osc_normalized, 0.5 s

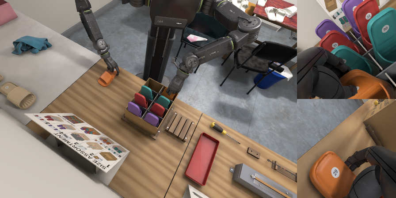R 272 -357 814, 15 -9 -98, 49 87 0, 65, tips 13 2 105, 20 79 106, 5 80 105, -8 34 52, -17 33 47. L 524 7 985, -7 -3 -100, -87 49 5, 8, tips 13 -29 104, 20 -49 105, 5 -49 105, -8 -36 47, -18 -35 42. Base. Camera 1003 -183 1690, -51 9 -86, -1 99 11

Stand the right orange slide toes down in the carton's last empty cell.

[0.000, 0.000, 0.000, 0.000, 0.000, 0.000, -0.24, 0.000, 0.000, 0.000, 0.000, 0.000, 0.000, 0.000, 0.000, 0.000, -0.006, -0.001, -0.014, -0.003, 0.000, -0.014, 0.002, -0.001, -0.031, -0.080, 0.034, -0.020, 1.00, 0.000, 0.000, 0.000, 0.000, 0.000, 0.000, 0.000, 0.000, 0.000, 0.000, 0.000, 0.000, 0.000, 0.000, 0.000, 0.000, 0.000, 0.000]
